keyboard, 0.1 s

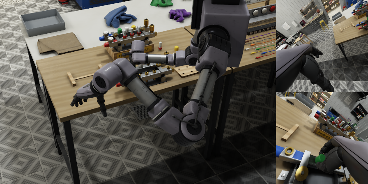R -39 1238 1866, -1 100 3, -16 -3 99, 22, tips 15 28 124, 22 65 125, 5 66 125, -12 43 56, -28 40 51. L -173 877 1040, 0 100 0, 76 0 -65, 96, tips 15 12 123, 26 -105 124, 5 -106 125, -16 -106 122, -40 -102 103. Base. Camera 1335, 0 61 79, 100 1 0

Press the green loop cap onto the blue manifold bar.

R> f3 x15
